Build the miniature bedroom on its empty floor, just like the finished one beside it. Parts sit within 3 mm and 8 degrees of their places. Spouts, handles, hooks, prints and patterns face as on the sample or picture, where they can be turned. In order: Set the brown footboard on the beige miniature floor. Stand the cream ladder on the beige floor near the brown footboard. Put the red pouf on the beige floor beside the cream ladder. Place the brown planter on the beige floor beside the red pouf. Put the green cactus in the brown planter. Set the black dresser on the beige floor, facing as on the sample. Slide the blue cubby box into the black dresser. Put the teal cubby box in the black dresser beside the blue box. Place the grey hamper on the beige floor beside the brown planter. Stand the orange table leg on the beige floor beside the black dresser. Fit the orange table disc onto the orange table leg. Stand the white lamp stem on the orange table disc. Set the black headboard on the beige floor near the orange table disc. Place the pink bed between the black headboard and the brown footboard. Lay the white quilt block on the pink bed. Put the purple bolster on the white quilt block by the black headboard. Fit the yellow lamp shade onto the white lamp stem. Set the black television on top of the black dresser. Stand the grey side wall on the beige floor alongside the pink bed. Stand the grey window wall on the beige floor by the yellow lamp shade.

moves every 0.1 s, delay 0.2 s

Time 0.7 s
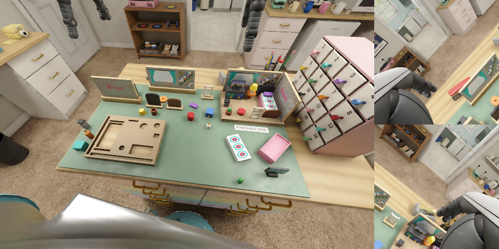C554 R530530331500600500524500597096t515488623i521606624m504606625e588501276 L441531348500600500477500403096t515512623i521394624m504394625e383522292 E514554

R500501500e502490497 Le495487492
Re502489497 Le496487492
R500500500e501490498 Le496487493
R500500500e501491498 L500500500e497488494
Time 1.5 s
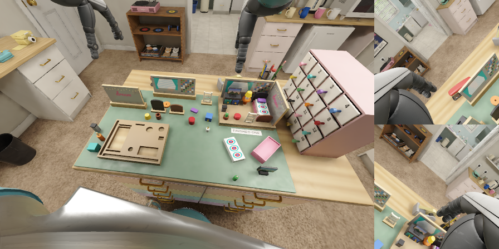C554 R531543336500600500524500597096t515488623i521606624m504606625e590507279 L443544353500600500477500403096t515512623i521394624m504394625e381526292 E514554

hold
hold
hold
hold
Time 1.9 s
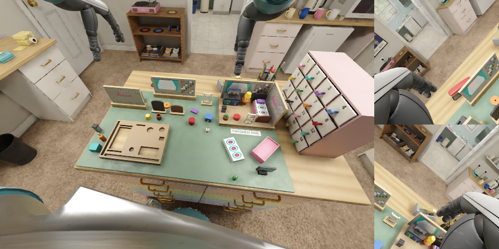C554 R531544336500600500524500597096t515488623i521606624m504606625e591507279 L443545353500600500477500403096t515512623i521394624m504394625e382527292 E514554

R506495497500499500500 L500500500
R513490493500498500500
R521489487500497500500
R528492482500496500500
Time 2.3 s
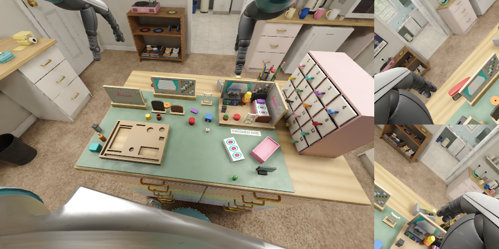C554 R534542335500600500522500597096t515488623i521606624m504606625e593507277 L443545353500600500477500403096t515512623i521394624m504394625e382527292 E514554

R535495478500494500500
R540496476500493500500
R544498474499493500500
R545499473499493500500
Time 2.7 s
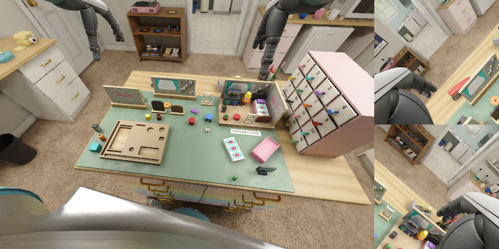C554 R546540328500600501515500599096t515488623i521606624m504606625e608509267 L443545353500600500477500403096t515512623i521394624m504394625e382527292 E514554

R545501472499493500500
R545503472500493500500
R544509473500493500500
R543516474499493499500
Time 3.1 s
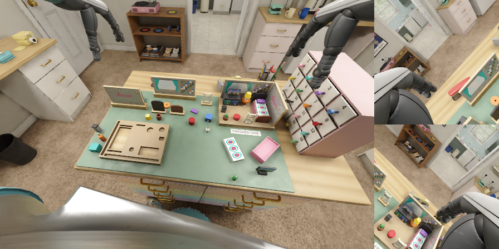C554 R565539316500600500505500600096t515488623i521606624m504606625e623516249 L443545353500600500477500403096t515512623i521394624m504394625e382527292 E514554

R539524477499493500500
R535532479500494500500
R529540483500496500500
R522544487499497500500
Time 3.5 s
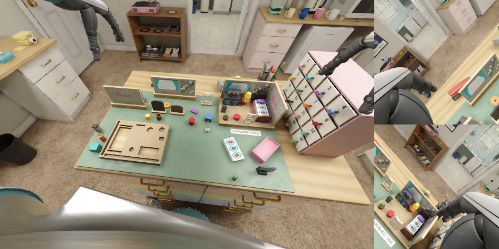C554 R585550305500600501493499600096t515488623i521606624m504606625e632527228 L443545353500600500477500403096t515512623i521394624m504394625e381527292 E514554

R515546491499497500500
R510544494
R506538496
R503532498
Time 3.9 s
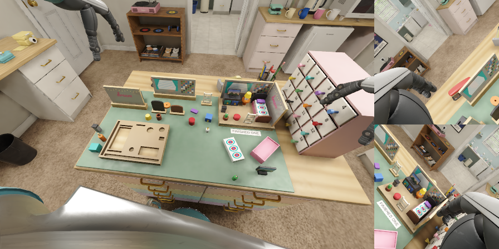C554 R592567300500600500490500599096t515488623i521606624m504606625e633534215 L443545353500600500477500403096t515512623i521394624m504394625e382527292 E514554

R501524500
R500517500
R500509500
R500503500
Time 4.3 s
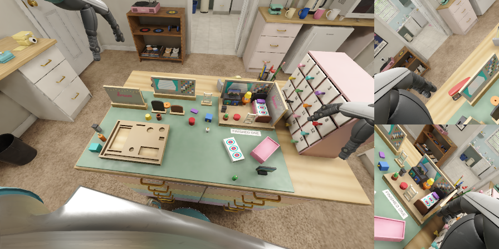C554 R593579300500600500490500599096t515488623i521606624m504606625e633536213 L443545353500600500477500403096t515512623i521394624m504394625e382527292 E514554

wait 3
Li501500500
Li502500500m501500500
Lm502500500
Li502500500
hold
hold
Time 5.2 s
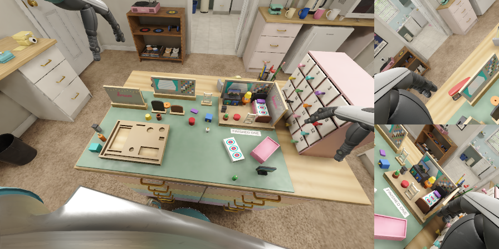C554 R593581300500600500490500599096t515488623i521606624m504606625e633536213 L443545353500600500477500403096t515512623i524395624m506394625e382527292 E514554

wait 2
L499496502500497500500t500496501i500508501m500505500
L498492504500493500500
L498491506500490500500t500496501i500507501m500505500
L498493507500488500500t500494501m500505500
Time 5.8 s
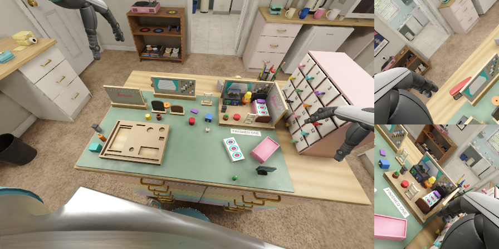C554 R593581300500600500490500599096t515488623i521606624m504606625e633536213 L442543354500600500483500401093t515509624i524402625m506398625e382526293 E514554

L497496509500485500500i500501500m500505500
L496497510500482500500t500492501i500503500
L496497510500481500500t500499500i500500499
L496497511500481500500t500495500i500502500m500504500e512492510
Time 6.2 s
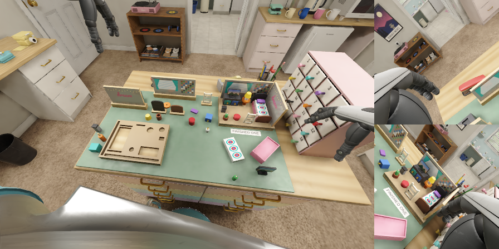C554 R593581300500600500490500599096t515488623i521606624m504606625e633536213 L441541358500600500507499400082t515502625i524405626m506403625e386524297 E514554

L495498511500481500500t500487501i500506501m500508500e511493509
L495499511501481500500t500501499i500499500m501500500e512492509
L496500511500481501500
L496499511500480501500
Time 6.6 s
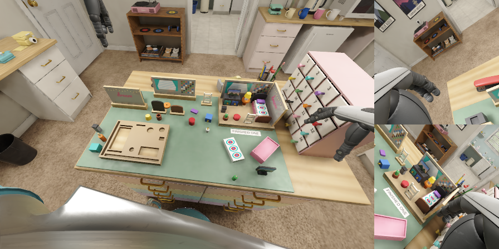C554 R593581300500600500490500599096t515488623i521606624m504606625e633536213 L439541363500600500535500406074t515496625i524407626m506407625e391521301 E514554

L496500511500480500500m500498500
L496500511500481500500t500502500e513494508
L495501511500481500500e514486506
L496502511500481500500e513485504
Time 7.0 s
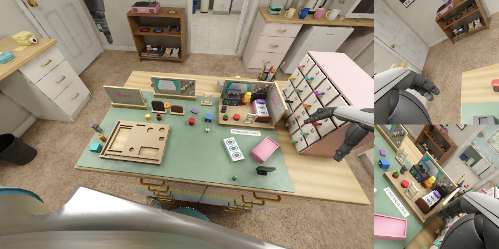C554 R593581300500600500490500599096t515488623i521606624m504606625e633536213 L437541368500600499561499420083t515503624i524404625m507404625e397519305 E514554

L496505511501481500500e514485504
L496508511500481501500e515486504
L495511511500481501500e517486505
L496515511500481500500e517489505
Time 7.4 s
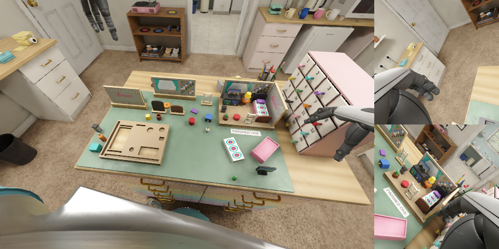C554 R593581300500600500490500599096t515488623i521606624m504606625e633536213 L435543372500600499581500441084t515503624i524404625m507404625e403513307 E514554

L496521511500481500500e518495507
L495527511500481500500e518502510
L495536511500481500500e516512512
L496545511501482500500e514519512
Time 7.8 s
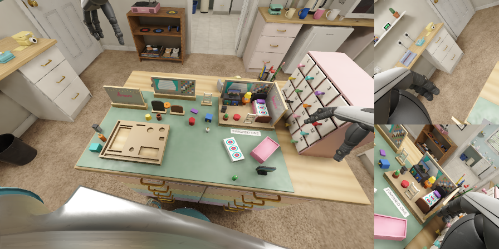C554 R593581300500600500490500599096t515488623i521606624m504606625e633536213 L433553377500600500594500466084t515503624i524404625m507404625e411510310 E514554

L497552509500485500500
L497554507500488500500
L498555505500491500500
L498555504501493500500
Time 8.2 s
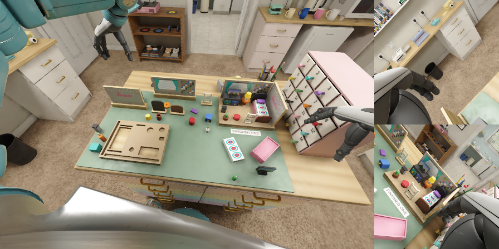C554 R593581300500600500490500599096t515488623i521606624m504606625e633536213 L431572380500600499599500485084t515503624i524404625m507404625e417520316 E514554

L499553503501495500500e508525506
L500549502500497500500e510521505
L500542501500498500500
L499535500
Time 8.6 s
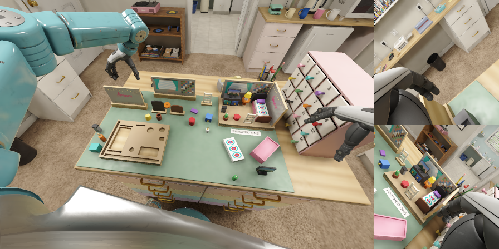C554 R593581300500600500490500599096t515488623i521606624m504606625e633536213 L431595382500600500600500494084t515503624i524404625m507404625e420531318 E514554

L499526500
L500518500
L501509500
L500503500
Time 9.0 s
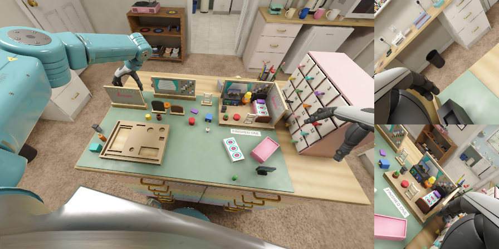C554 R593581300500600500490500599096t515488623i521606624m504606625e633536213 L431607382500600500600500494084t515503624i524404625m507404625e422538319 E514554

hold
hold
L502491499500501500500t500497500i500503500m500503500
L505482498500504500500t500491500i500509500m500508500
L509478496501508500500t500488500i500513500m500512500
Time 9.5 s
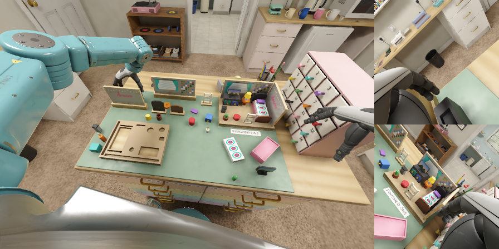C554 R593581300500600500490500599096t515488623i521606624m504606625e633536213 L431608382500600500600500494084t515503624i524404625m507404625e422537319 E514554

L513480494502511500500t500488500i500512500m500512500
L518483493502515499500t500488500i500512500m500512500
L521487492503517499500t500489500i500512500m500512500
L522490491503518499500t500490500i500512500m500512500
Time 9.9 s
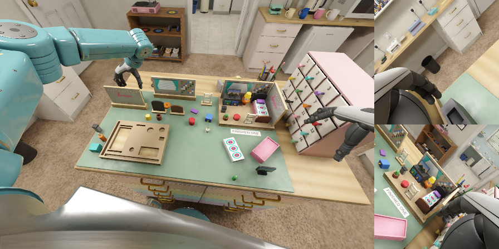C554 R593581300500600500490500599096t515488623i521606624m504606625e633536213 L435599380500600502598500481058t515490624i524417625m507417625e417532318 E514554

L522493491503519499500t500491500i500512500m500512500
L522495491502519499500t500491500i500511500m500512500
L523496492502519498500t500490500i500505500m500506500
L522497492502519498500t500497500i500501500m500501500
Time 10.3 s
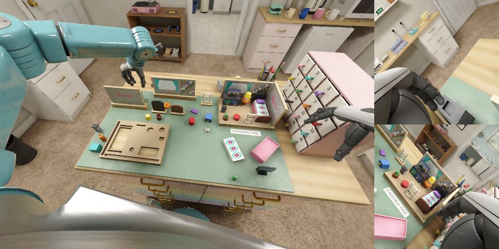C554 R593581300500600500490500599096t515488623i521606624m504606625e633536213 L446595376503600506588501452029t515477625i524434625m507433626e412529316 E514554

L522498491502519498500t500493498i499505499m500505498
L522499491502519497500t500499500i500502500m500502500
L522500491502519497500t500496499i500502499m500502499e492497496
L522501491502519497500t501487496i499505498m499505498e494498497
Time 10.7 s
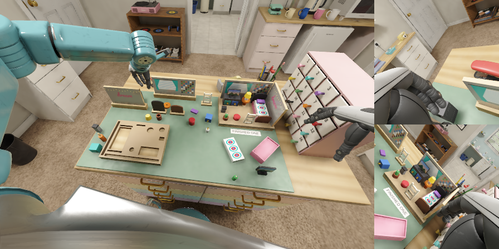C554 R593581300500600500490500599096t515488623i521606624m504606625e633536213 L456594373508599508570500429016t515470624i523439625m507438625e409528314 E514554

L521500492502519497500t500500501i500499500m499500500e494499497
L521501492502519497500t500495499i500503500m500503500
L522502492501519497500t499506502i501497501m501497501
L522503492501519497500m501498501
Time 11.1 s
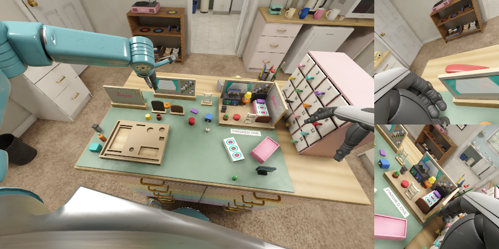C554 R593581300500600500490500599096t515488623i521606624m504606625e633536213 L464594369514599508551500414010t516465623i523440624m506440624e406527313 E514554

L522504492501519497500i500497501
L521505492501519497500
L521507492500519497500e498501499
L521509492500518497500
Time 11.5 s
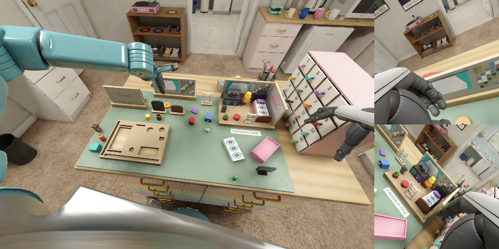C554 R593581300500600500490500599096t515488623i521606624m504606625e633536213 L475596365520598504521500402016t515469624i524437625m507438625e405529312 E514554

L520511493500517497500
L516516494500515497500
R500500500 L513519496500511497500
L508519497500507498500
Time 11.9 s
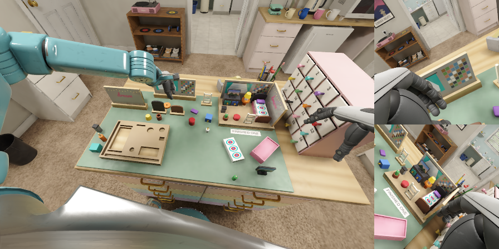C554 R593581300500600500490500599096t515488623i521606624m504606625e633536213 L484601362524597499496500400016t515469624i524437626m507438625e406532313 E514554

L503516498
L501510499500501500500
hold
hold
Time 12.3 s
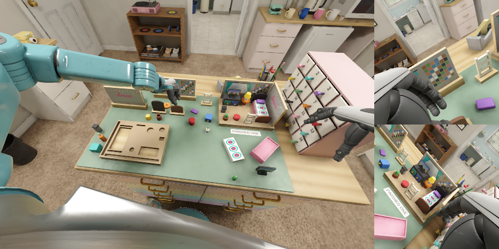C554 R593581300500600500490500599096t515488623i521606624m504606625e633536213 L486607361525597497489500401016t515469624i524437626m507438625e407536313 E514554

hold
L499505501
L498510501
L499514501
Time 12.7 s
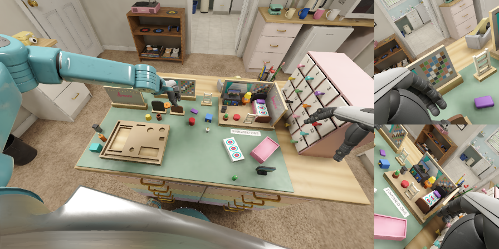C554 R593581300500600500490500599096t515488623i521606624m504606625e633536213 L486608362525597497489500401016t515469624i524437626m507438625e407536313 E514554

L500516500e504506502
L500516500
L500513500
L499510500
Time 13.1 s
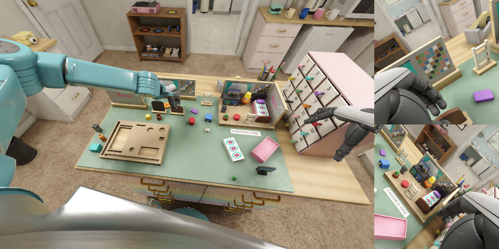C554 R593581300500600500490500599096t515488623i521606624m504606625e633536213 L486615362525597497489500401016t515469624i524437626m507438625e408539314 E514554

L500507500
hold
L500501500
hold
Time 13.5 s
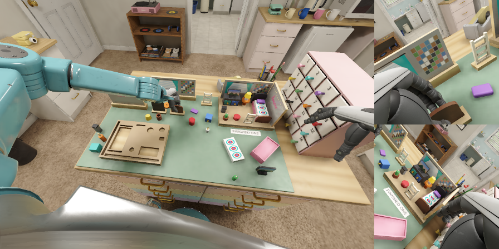C554 R593581300500600500490500599096t515488623i521606624m504606625e633536213 L486618362525597497489500401016t515469624i524437626m507438625e408541314 E514554

hold
Lt500498500i500503500m500503500
Lt500496500i500506500m500505500
Lt500496500m500505500
Lt500496500i500506500m500505500
Lt500496500i500506500m500505500
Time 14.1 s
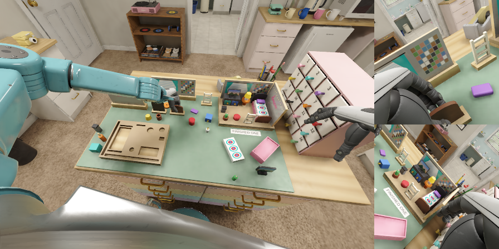C554 R593581300500600500490500599096t515488623i521606624m504606625e633536213 L486618362525597497489500401009t515466624i524442626m507442625e408541314 E514554

Li500506500m500505500
Lt500501500i500503499m500501499
Lt501495498i499503498m499502498
Lt501489496i499504497m499503497
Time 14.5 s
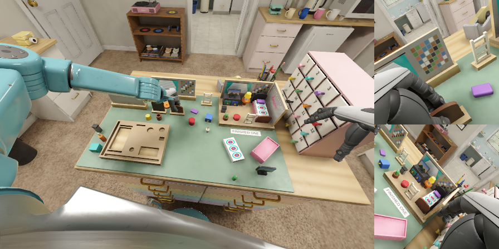C554 R593581300500600500490500599096t515488623i521606624m504606625e633536213 L486618362525597497489500401003t515465625i524447626m507446626e408541314 E514554

Lt502486495i499504498m499505498
L500499500i499505498
L500494500
L500488500t501489497i498506498
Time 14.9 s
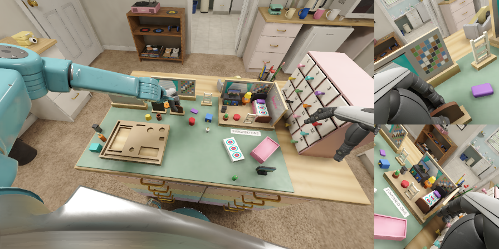C554 R593581300500600500490500599096t515488623i521606624m504606625e633536213 L486618362525597497489500401001t515463623i524446625m506446625e408541314 E514554

L499480500m500505497
L497473499
L491466496e486479493
L483463493e480477488
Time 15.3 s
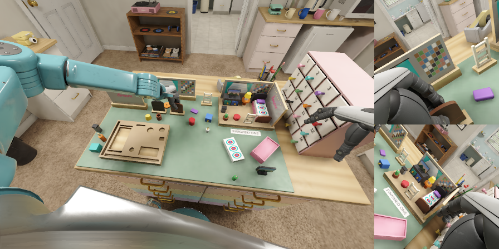C554 R593581300500600500490500599096t515488623i521606624m504606625e633536213 L485612362525597497489500401001t515463624i524446625m506446625e406537313 E514554

L471466488
L461472483
L454482480
L451489479
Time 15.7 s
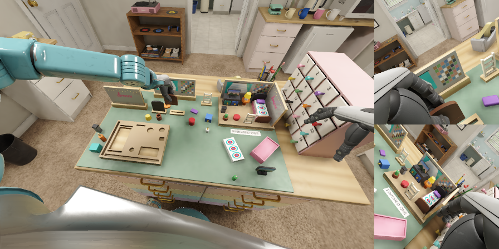C554 R593581300500600500490500599096t515488623i521606624m504606625e633536213 L476597358526597497489500401001t515463624i523446625m507446625e393530305 E514554

L450496478
L450501479
L450507479
L452512480
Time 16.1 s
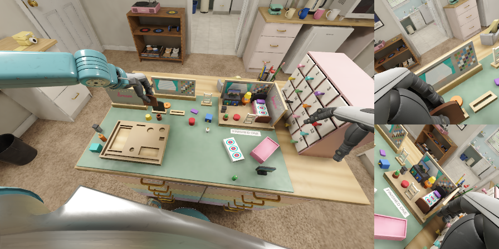C554 R593581300500600500490500599096t515488623i521606624m504606625e633536213 L455593348526597497489500401001t515463624i523446625m507446625e376533285 E514554

L458519482
L466525485
L477528491
L487527495
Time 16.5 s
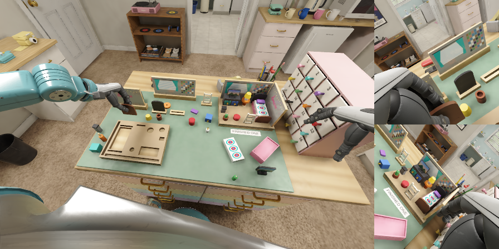C554 R593581300500600500490500599096t515488623i521606624m504606625e633536213 L434601339526597497489500401001t515463624i523446625m507446625e368539266 E514554

L495522498
L498516499
L500508500
hold
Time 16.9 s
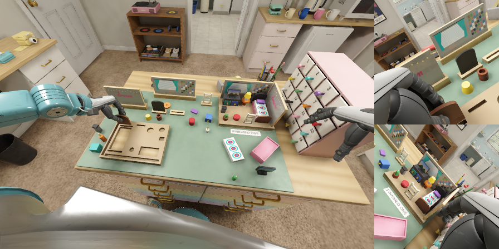C554 R593581300500600500490500599096t515488623i521606624m504606625e633536213 L431610338526597497489500401001t515463624i523446625m507446625e368540265 E514554

hold
hold
L500500500502499500500
L500501500503499500500
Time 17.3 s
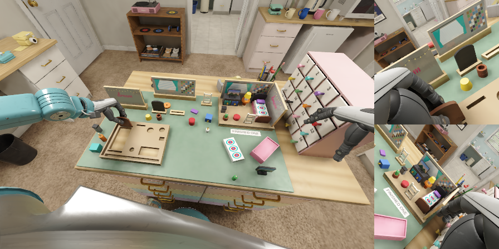C554 R593581300500600500490500599096t515488623i521606624m504606625e633536213 L431611338526597497489499401001t515463624i523446625m507446625e368540266 E514554

L499502500503500499500
L499502500503500499500
hold
L500501500
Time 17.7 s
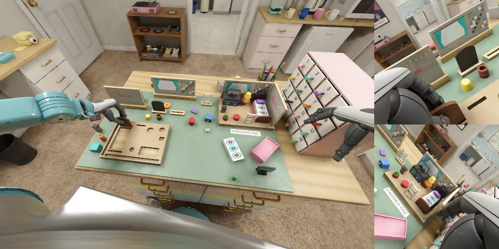C554 R593581300500600500490500599096t515488623i521606624m504606625e633536213 L431612338526596501490504401001t515463624i523446625m507446625e368540265 E514554

L500502500
L500503500
L500503500
L500503500t500489496m499505498
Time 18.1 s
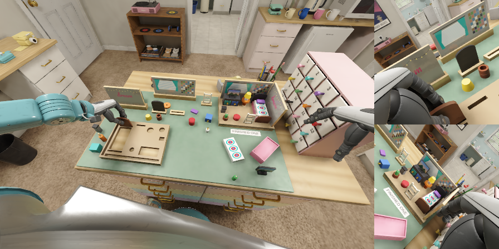C554 R593581300500600500490500599096t515488623i521606624m504606625e633536213 L431613338526596502490504401001t515463624i523446625m507446625e368540265 E514554

L500503500
L500503500
hold
hold
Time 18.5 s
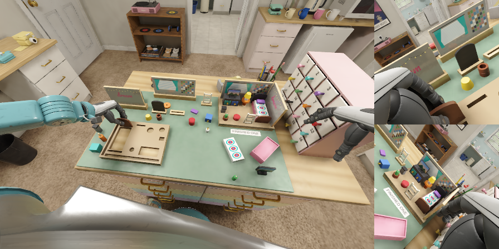C554 R593581300500600500490500599096t515488623i521606624m504606625e633536213 L431614338526596502490505401001t515462624i523446625m506446625e368540265 E514554

hold
L500503500
L500505500
L500506500
L500506500
